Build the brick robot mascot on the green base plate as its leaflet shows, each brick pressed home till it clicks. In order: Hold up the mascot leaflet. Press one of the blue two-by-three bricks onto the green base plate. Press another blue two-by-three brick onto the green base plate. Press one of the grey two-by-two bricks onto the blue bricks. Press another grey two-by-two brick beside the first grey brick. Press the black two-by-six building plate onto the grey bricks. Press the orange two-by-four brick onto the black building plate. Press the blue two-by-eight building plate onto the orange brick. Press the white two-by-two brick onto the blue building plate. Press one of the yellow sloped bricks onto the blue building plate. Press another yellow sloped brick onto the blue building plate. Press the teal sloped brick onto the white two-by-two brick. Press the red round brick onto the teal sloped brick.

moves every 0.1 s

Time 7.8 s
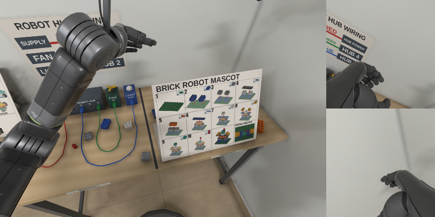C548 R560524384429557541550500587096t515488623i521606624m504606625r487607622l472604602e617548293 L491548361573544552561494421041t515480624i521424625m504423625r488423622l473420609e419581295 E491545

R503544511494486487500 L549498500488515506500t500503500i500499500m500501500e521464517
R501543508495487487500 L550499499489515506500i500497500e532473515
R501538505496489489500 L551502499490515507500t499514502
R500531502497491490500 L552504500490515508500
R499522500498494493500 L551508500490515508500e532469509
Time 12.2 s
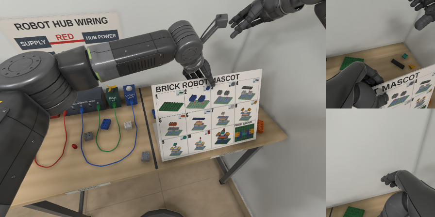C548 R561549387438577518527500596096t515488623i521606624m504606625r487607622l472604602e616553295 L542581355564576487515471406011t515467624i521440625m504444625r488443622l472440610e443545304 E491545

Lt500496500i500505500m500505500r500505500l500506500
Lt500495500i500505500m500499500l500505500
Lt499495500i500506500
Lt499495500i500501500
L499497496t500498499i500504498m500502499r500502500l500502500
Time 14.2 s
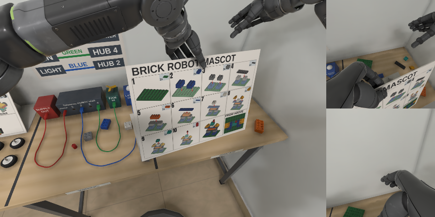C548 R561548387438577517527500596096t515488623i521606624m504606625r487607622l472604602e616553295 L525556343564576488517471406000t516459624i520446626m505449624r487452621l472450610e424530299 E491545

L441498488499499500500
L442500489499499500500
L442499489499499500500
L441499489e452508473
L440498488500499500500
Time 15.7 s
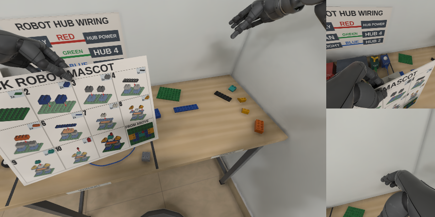C548 R562549388438577518527500596096t515488623i521606624m504606625r487607622l472604602e616553295 L438556328564576492524471407000t516459624i520446626m505449624r487452621l472450610e368545250 E491545

L442498489500498500500
L442498489
L442498489
R500499499 L443499489500499500500
L442499489
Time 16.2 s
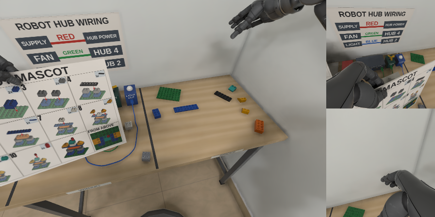C548 R562549388438577518527500596096t515488623i521606624m504606625r487607622l472604602e617553295 L409556323565576494525471408000t516459624i520446626m505449624r487452621l472450610e364549235 E491545

L442498489500498500500t504461476i498526486
L443498489
L443498488499498500500
L443498489
Re500500501 L443499489e500496498
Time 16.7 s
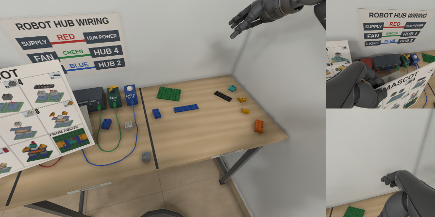C548 R562549388438577518527500596096t515488623i521606624m504606625r487607622l472604602e617553295 L379556318565576496528471409000t516459624i522446626m505449624r487452621l472450610e363550229 E491545

L444499489500499501500
L444497489500498501500
L446498490
L452498491
L458498492500499500500
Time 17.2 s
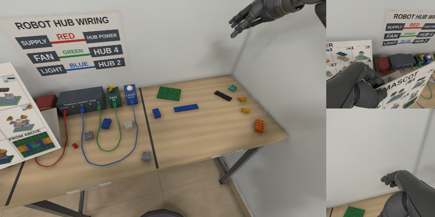C548 R562548388438577518527500596096t515488623i521606624m504606625r487607622l472604602e617553295 L351556313565576497530471409000t516459624i522447626m505449624r487452621l472450610e364547233 E491545

L468498494
L477498495
L488498497
hold
hold
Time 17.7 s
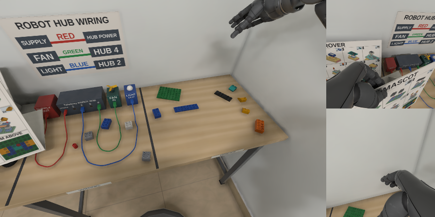C548 R562548388438577518527500596096t515488623i521606624m504606625r487607622l472604602e617553295 L341556311566575498530471409000t516459624i522446626m505449624r487452621l472450610e366544240 E491545

hold
hold
Li497525487m500511494r502506497
L503497499
hold
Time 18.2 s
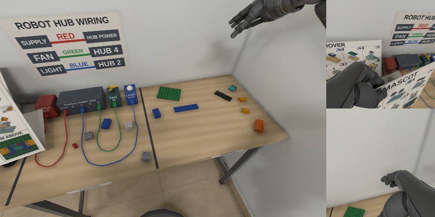C548 R562548388438577518527500596096t515488623i521606624m504606625r487607622l472604602e617553295 L341556311565576498530471409000t516459624i521447626m506449624r487452621l472450610e366544240 E491545

hold
L502498499
hold
hold
Rm500499500
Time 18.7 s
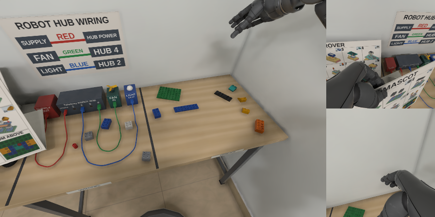C548 R562548388438577518527500596096t515488623i521606624m504606625r487607622l472604602e617553295 L341556311565576498530471409000t516459624i521446626m506449624r488452621l472450610e365545239 E491545

Ri498500500m500485500r500492501l500499501
Ri496500500m500453485r500462496l502480507
Ri495500500m501444465r502437471l505448499
Ri496500500m502456453r502445450l507437472
Rm502481463r502471450l505456452
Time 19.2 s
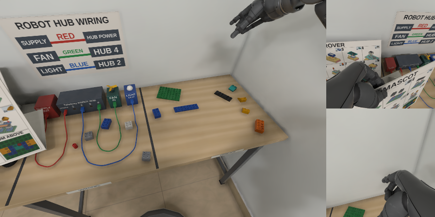C548 R562548388438577518527500596074t515488623i516605624m505549594r489546596l476554602e617553295 L341556311565576498530471409000t516459624i521446626m506449624r488452621l472450610e365545239 E491545

Rr501494474l502485459
Rm501499494l500500480
Rr501500498
R496499500499500503500t500505501i500490501r500501496l501500498 Li497525486m499512493r501505498
R485499501498500509500t500511502i500484502
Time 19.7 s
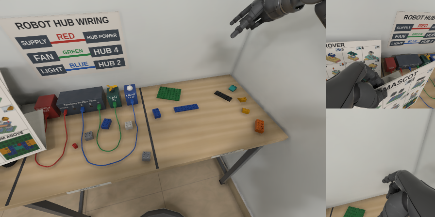C548 R562548388438577517527500596072t515488623i515605624m506544575r490540569l478539561e617553295 L341556311565576498530471409000t516459624i521446626m506449624r488452621l472450610e365545239 E491545

R474499502497500515500t500511501i500484501r500500498
R468498502496501519500t500513500i500489500 Li497525487m501510495
R463497502494501522500t500510500i500496500
R459496501491501525500t500503500i500495500m500500499
R454495501488501530500t501518500i501480499m500500497r500500498l500500498 Lm499512493r501506497
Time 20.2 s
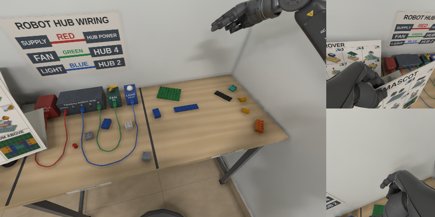C548 R543547389416553512525518595045t515505625i515586625m506544575r490540566l479539560e612557300 L341556311565576498530471409000t516459624i521447626m507449625r488452622l472450610e365545239 E491545

R451494499485502534500t500504500i500499500m500499500r500500499l500501500
R451494498482502535500t501517499i501487499m500499499r500500499l500500499
R453492497480502536500t499495499i499510500m500500501r500500501l500500501
R458492496479502535500t499495500
R463493496477502534500i499510500
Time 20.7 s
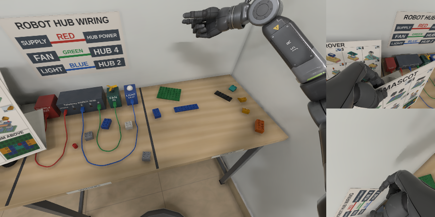C548 R518541388400499507506557582034t515513624i515580625m506544574r490540566l479539559e604565306 L341556311565576498530471409000t516459624i521447626m507449624r488452621l472450610e366545239 E491545

R466494496476501534500t500496500
R469495497474501533500
R472497497473501531500
R475498497472500531500
R477500498472500530500 Lt504461476m499513492
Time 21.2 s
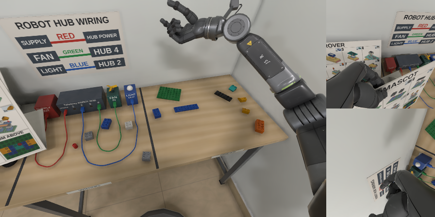C548 R503538388415452521467580550040t515509624i515584625m506544574r490540566l479539559e596574309 L341556311565576498530471409000t516459624i521447626m507449624r488452621l472450610e366545239 E491545

R479502499471500529500e487513503
R481505499471499529500e488511502 Lm499511493
R483507499470499529500e490510501 Lm502506497
R483510499469499528500e490509502 Li498526486m503504498
R484511499469499527500
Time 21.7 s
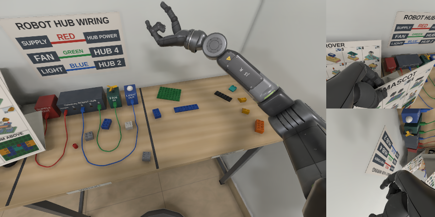C548 R494540389444435552428569509040t515509624i515584625m506544574r490540566l479539559e590580310 L341556311565576498530471409000t516459624i521446626m503449624r488452621l472450610e366545239 E491545

R486512499472499524500 Lt504461476m502508496
R490511499476499521500 Lm501510495
R491510498479498518500
R491512498479498517500e504468507
R489516498475499520500e500468508
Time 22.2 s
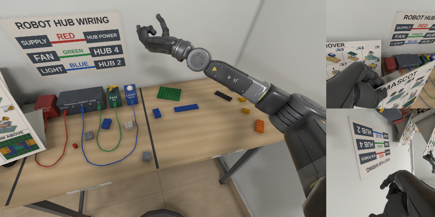C548 R488546390463444574410540485040t515509624i515584625m506544574r490540566l479539559e590573312 L341556311565576498530471409000t516459624i521446626m505449624r488452621l472450610e366545239 E491545

R489520498470500524500e494483507 L501498499
R486525497468499525500e488503505
R485527496467499525500e485510504
R484528494467499525500e484514503
R484529493468500525500e483518502
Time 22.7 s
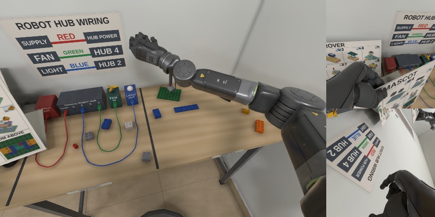C548 R482560390479479595404489476040t515509624i515584625m506544574r490540566l479539559e585573314 L341556311565576498530471409000t516459624i521446626m505449624r488452621l472450610e366545239 E491545

R483531491467501525500e481521501
R483532490467501525500e480523499
R483532489467502525500e480524498
R482534488467502525500e479526496
R481534486467503524500e477526495
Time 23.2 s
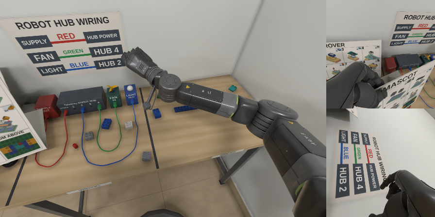C548 R472580385478531593422438502040t515509624i515584625m506544574r490540566l479539559e576584314 L341556311565576498530471409000t516459624i521446626m505449624r488452621l472450610e366545239 E491545

R481535485467504524500e476527493
R480535483467505523500e475527491
R480536482467506523500e474528489
R479536481466507523500e472527487
R479537480466508522500e472526486
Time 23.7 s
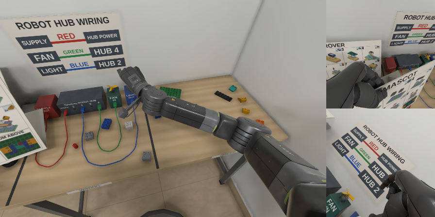C548 R462598377467564569450426544040t515509624i515584625m506544574r490540566l479539559e564598309 L342556311565576498530471409000t516459624i521446626m505449624r488452621l472450610e366545239 E491545

R480535479466509520500e473520487 Lt503462477
R480535477466510519500e472519486
R480534476467512518500e471520484
R480533476468512517500
R483528478471512514500
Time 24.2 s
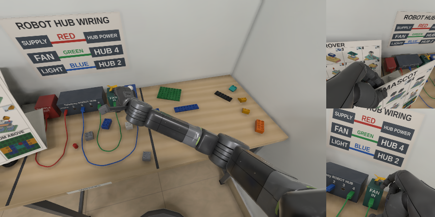C548 R449619363448580529487459590040t515509624i515584625m506544574r490540566l479539559e551609301 L342556311565576498530471409000t516459624i521447626m505449624r488452621l472450610e366545239 E491545

R486522480475510511500
R489518482479509508500
R491515484482508507500e484505491
R492513485485507506500e489500497
R494510488488506504500e493497502
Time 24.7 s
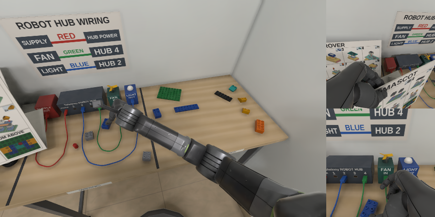C548 R443628354438578508506494600040t515509624i515584625m506544574r490540566l479539559e542613295 L342556311565576498530471409000t516459624i521447626m505449624r488452621l472450610e366545239 E491545

Re496497502
hold
R502498500500500500500
hold
R501499499
R501499499
hold
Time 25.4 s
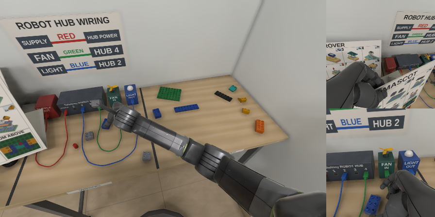C548 R442630352438578506509500600040t515509624i515584625m506544574r490540566l479539559e542612296 L342556311565576498530471409000t516459624i521447626m505449624r488452621l472450610e366545239 E491545

R503499500
hold
hold
hold
R498505500
R494511500e495497502
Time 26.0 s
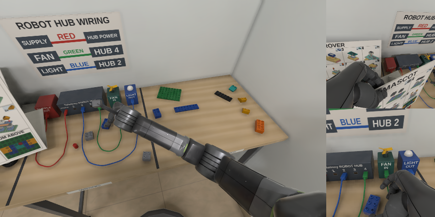C548 R442630353438578506509500600040t515509624i515584625m506544574r490540566l479539559e542613295 L342556311565576498530471409000t516459624i521447626m505449624r488452621l472450610e366545239 E491545

R493514500e495495504
R494512501e496494505
R495511500500501501500e495495504
R495508499t500504500i500497500e495495504
R496506499t500509500i500491500e496495504
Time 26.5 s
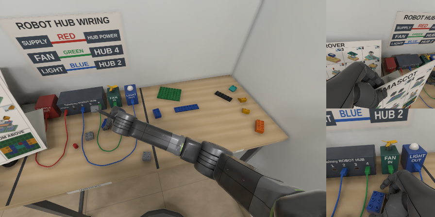C548 R438638353437578506510500600040t515509624i515584625m506544574r490540566l479539559e540610297 L342556311565576498530471409000t516459624i521447626m505449624r488452621l472450610e366545239 E491545

R498504500500500500500t500513500i500488500e497495504
Rt500511500i500488500
R501499499t500502500i500495500
Rt500503499i501494499m500500499r500500499l500500499
Rt501511498i502488498m500500497r500500497l501500497
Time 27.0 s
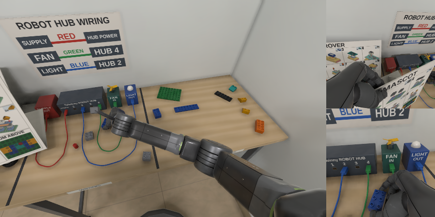C548 R437639353437578506510500600029t515516625i515575626m507544574r490540566l479539559e540609298 L342556311565576498530471409000t516459624i521447626m505449624r488452621l472450610e366545239 E491545

Rt501517497i502484497
R501493499m500500497r500500497
R502483500t501519496i501482496m500500497r500500497l501500498
R511473502t501518497m500500497l501500498
R525470504500501500500i502482496m500500497r500500497l500500498
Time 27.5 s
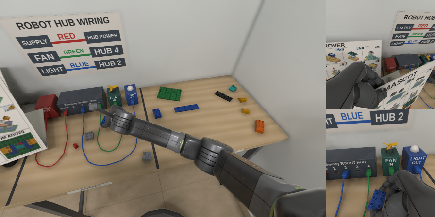C548 R439634354437578506509500600027t515517624i514574625m507544569r490540561l479539555e541608300 L342556311565576498530471409000t516459624i521447626m505449624r488452621l472450610e366545239 E491545

R539474507500502500500m500500497r500500497l500500498e531496510
R548482510e539497508
R553490513500501500500m500500497r500501497l500501498e544498504
R554496515500501500500e543498500
R553499518500502500500e542496499
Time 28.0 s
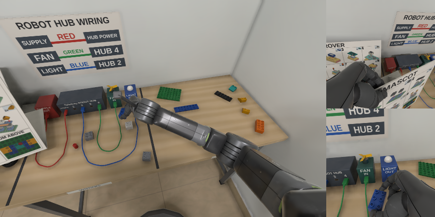C548 R458626358438578508512500599027t515517624i515574625m507544565r491540558l479540553e561607302 L342556311565576498530471409000t516459624i521447626m505449624r488452621l472450610e366545239 E491545

R552499522m500501498r499501499l500501499
R548499527499501500500
R546499532500501500500
R542499536500502500500r500502499l500501499
R539499540
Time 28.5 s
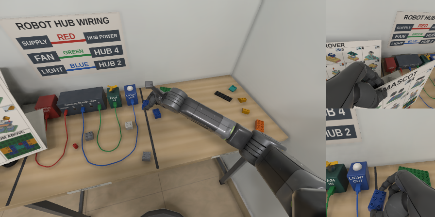C548 R482626372438578509514500599028t515517624i515574625m507545563r490541557l478541552e577603302 L341556311565576498530471409000t516459624i521447626m505449624r488452621l472450610e366545239 E491545

R535498543500502500500e510483510
R531498546
R528500547500502500500
R525502548
R521507543501502501500
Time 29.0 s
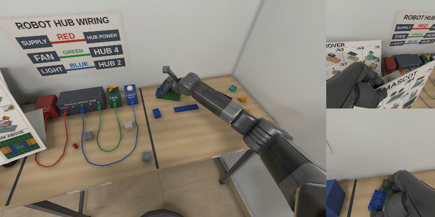C548 R499627397438578510517501599028t515517624i515574625m507545563r490543556l478542551e577595308 L341556311565576498530471409000t516459624i521447626m505449624r488452621l472450610e366545239 E491545

R517512536501502500500
R511517524
R506517512
R503515503
hold
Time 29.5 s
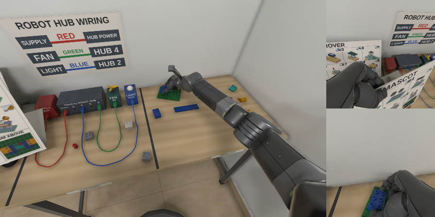C548 R504634408438578511519500598028t515517624i515574625m507545563r490543556l478542551e571593310 L341556311565576498530471409000t516459624i521447626m505449624r488452621l472450610e366545239 E491545

Lt502462478
hold
hold
R500501498500501500500
R499503497
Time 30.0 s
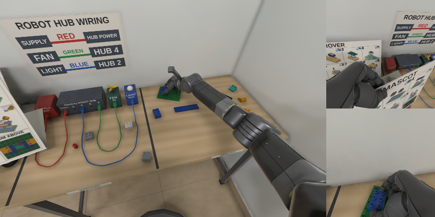C548 R504635408439578512519500598028t515517624i515574625m507545563r490543556l478542551e570594310 L341556311565576498530471409000t516459624i521447626m505449624r488452621l472450610e366545239 E491545

R499504497
R500503499
R501501499
hold
hold
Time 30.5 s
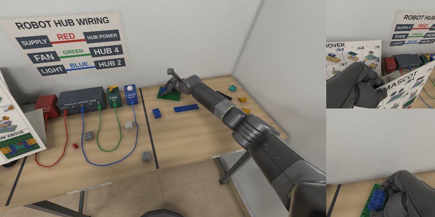C548 R503636408438578512520500598028t515517624i515574625m507545563r490543556l478542551e570595310 L341556311565576498530471409000t516459624i521447626m505449624r488452621l472450610e366545239 E491545

R502501499t501523495i502478495
R502502499t503537488i505465487m500500501r500500501l501500501
R502504498t504545482i506457481
R502506498t504546482i507457481
R502508498i507456480m500500499r500500499
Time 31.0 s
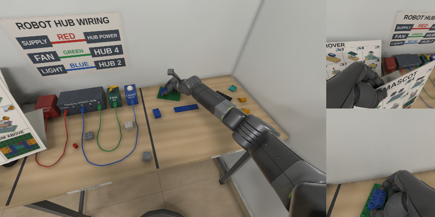C548 R503637408438577513520500598026t516519624i516574625m507545564r490543557l479542552e570595310 L341556311565576498530471409000t516459624i521447626m505449624r488452621l472450610e366545240 E491545

R502510498i506455480l500500499
R502513498
R503515498
R503516498
R503516498
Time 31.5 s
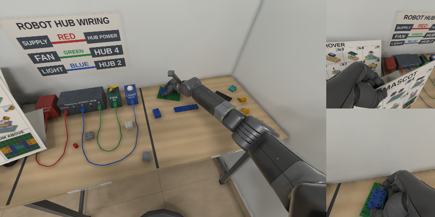C548 R504638408438577513519499598025t517520624i516575625m507545563r490543556l478542551e570596310 L341556311565576498530471409000t516459624i521447626m505449624r488452621l472450610e366545240 E491545

hold
hold
hold
R502510499
R502504499t501534489i503463488e500497502
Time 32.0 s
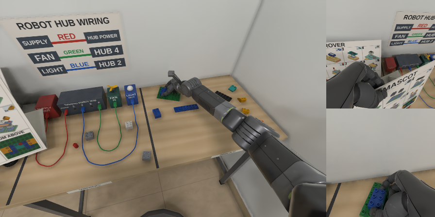C548 R504638408438577513519499598025t517520624i517576625m507545563r490543556l478542551e570596310 L341556311565576498530471409000t516459624i521447626m505449624r488452621l472450610e366545240 E491545

R501501500t500512498i500487498e501496502
R500499500t500499500i499500500
R501498500t499499500i491502499
R501498499t500498500i498501500
Rt500498500i499502500
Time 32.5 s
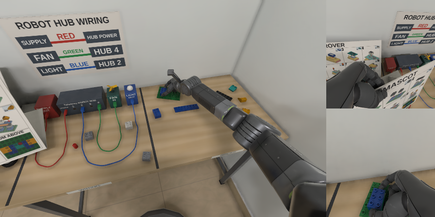C548 R504638407439578512520500598030t518517624i518579626m507545563r490543556l478542551e570595310 L341556311565576498530471409000t516459624i521447626m505449624r488452621l472450610e366545239 E491545

R501497499t499494500i498505500m500499502r500499501l500499501
R501488499500499501500t498490500i497510500m500499506r500497503
R501478497500497501500t498492500i498507500m500498507r500498506l501498505
R500472486500491500500t498496500i498503500m500499507l500499504
R498473471500486500500i499498499m500500506r500500503l501498504
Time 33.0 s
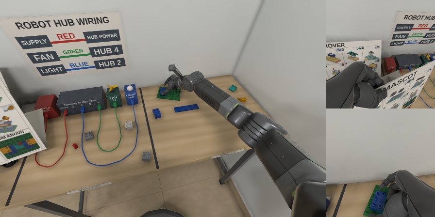C548 R503630403438578507512500599042t516508624i515587626m507543571r490540561l478540555e574593310 L341556311565576498530471409000t516459624i521447626m505449624r488452621l472450610e366545239 E491545

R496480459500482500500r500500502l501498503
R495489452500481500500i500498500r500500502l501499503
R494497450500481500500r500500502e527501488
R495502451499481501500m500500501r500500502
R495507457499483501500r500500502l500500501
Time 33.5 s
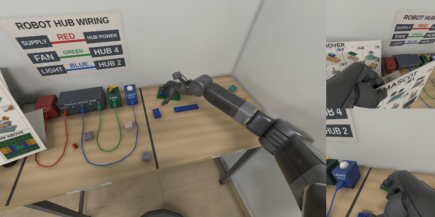C548 R500627380438578488481500598041t515509624i515584625m507543574r490540564l479539558e588593305 L341556311565576498530471409000t516459624i521447626m505449624r488452621l472450610e366545239 E491545

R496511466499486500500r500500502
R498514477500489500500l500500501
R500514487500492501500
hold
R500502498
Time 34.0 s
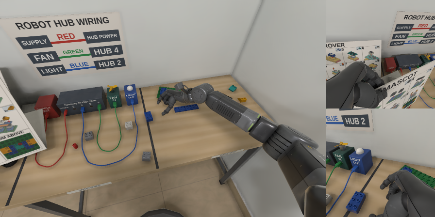C548 R499632372440578480468500595040t515509624i515584626m507543574r490540566l479539559e591596301 L341556311565576498530471409000t516459624i521447626m505449624r488452621l472450610e366545239 E491545

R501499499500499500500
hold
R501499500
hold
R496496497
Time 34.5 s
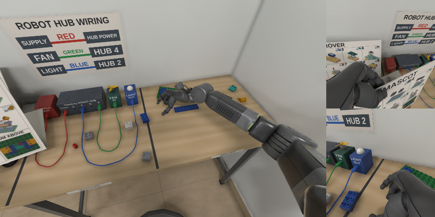C548 R499632372441578479467500594040t515509624i515584626m507543574r490540566l479539559e590596302 L341556311565576498530471409000t516459624i521447626m505449624r488452621l472450610e366545239 E491545

R488491493500498500500
R478490489500496500500
R470494485500496500500
R470501485500496500500
R477506488500497500500
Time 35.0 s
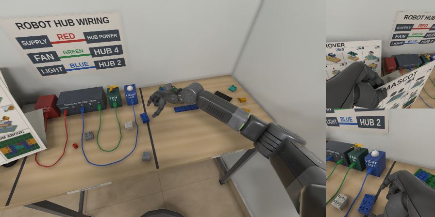C548 R487631366442578475461500592040t515509624i515584626m507543574r490540566l479539559e585597304 L341556311565576498530471409000t516459624i521447626m505449624r488452621l472450610e366545239 E491545

R487507493500498500500
hold
hold
hold
hold
R498504498
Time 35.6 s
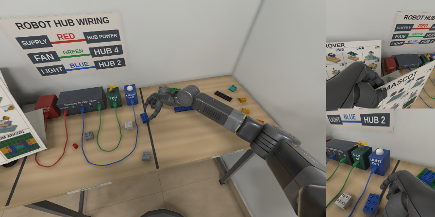C548 R484632365442578475460500592040t515509624i515584626m507543574r490540566l479539559e583598304 L341556311565576498530471409000t516459624i521447626m505449624r488452621l472450610e366545239 E491545

R496508496
R494510495500499500500
R495509496
R495508496
R496506497t500503500i500498500
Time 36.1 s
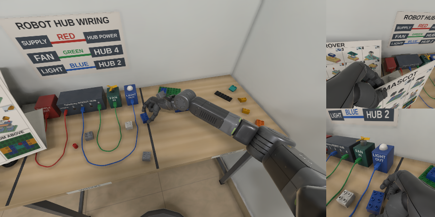C548 R481637363443578474459500591040t515509624i515584626m507543574r490540566l479539559e581600303 L341556311565576498530471409000t516459624i521447626m505449624r488452621l472450610e366545239 E491545

R498504498t500509500i500492500
R499503498t500512500i500489500
Rt500511500i500488500
Rt500510500i500488500
Rt500503500i501494499m500500499
